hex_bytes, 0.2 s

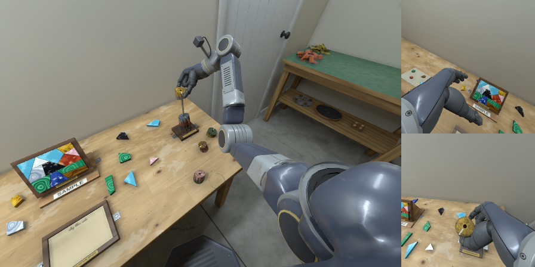R -79 342 539, -48 75 -45, -56 13 82, 27, tips 14 17 124, 14 74 125, 6 45 63, -10 43 56, -22 42 51. L -511 309 75, 12 64 76, 99 0 -15, 96, tips 15 12 123, 21 -106 124, 4 -106 125, -13 -107 122, -28 -104 102. Base. Head -21 48. Camera 1395, 0 74 67, 100 0 0

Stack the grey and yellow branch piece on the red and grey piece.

7BF80C850800800800E05800800800800800800800800800800800800800800800800800800800800800000800800800800800800800800800800800800800800800800800800800800
